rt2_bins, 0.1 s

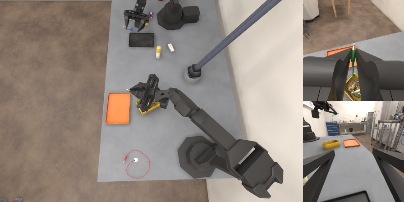R 340 -262 144, 34 94 -6, 94 -34 4, 66. L 362 162 239, 74 -36 -57, -43 -90 1, 6. Camera 316 414 847, -5 -31 -95, -99 11 2

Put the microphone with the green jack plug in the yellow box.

0 128 128 128 128 128 128 0 117 122 123 127 128 128 247
